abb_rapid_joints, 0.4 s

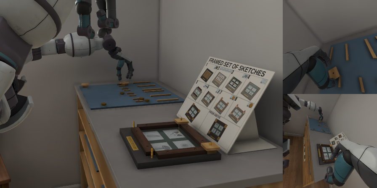R joints 141 97 -43 119 132 -104 -3, 342 -444 384, 0 0 -100, 71 71 0, 16, tips 24 32 133, 26 84 135, 8 55 93. L joints 139 75 -99 79 74 -61 32, 811 698 67, -1 0 -100, -92 -40 0, 56, tips 21 -20 153, 30 -96 155, 5 -96 155. Torso joints 274. Base. Camera 167 -1109 427, 38 89 -24, 92 -39 0
T_ROB_R: MoveAbsJ [140.6,97.2,-43.2,119.1,132.2,-104.0,-2.9], vmax, fine, tool0;
T_ROB_R: g_MoveTo 16.2;
T_ROB_R: Set_thumb [24.1,32.4,132.8];
T_ROB_R: Set_index [25.6,83.5,134.7];
T_ROB_R: Set_middle [8.5,54.6,92.8];
T_ROB_L: MoveAbsJ [139.3,75.0,-99.5,79.1,74.1,-61.4,31.8], vmax, fine, tool0;
T_ROB_L: g_MoveTo 55.9;
T_ROB_L: Set_thumb [21.1,-19.7,153.0];
T_ROB_L: Set_index [30.0,-95.8,154.6];
T_ROB_L: Set_middle [5.3,-96.2,154.6];
Set_torso [274.3];
Set_base [0.0,0.0,0.0];

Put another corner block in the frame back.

T_ROB_R: g_MoveTo 16.4;
T_ROB_R: Set_thumb [24.1,32.2,132.8];
T_ROB_L: MoveAbsJ [137.0,75.2,-99.5,79.3,73.8,-59.0,32.2], vmax, fine, tool0;
T_ROB_L: g_MoveTo 56.1;
T_ROB_L: Set_thumb [21.2,-20.0,153.1];
T_ROB_L: Set_index [30.0,-95.9,154.6];
Set_base [-0.1,-0.1,0.0];
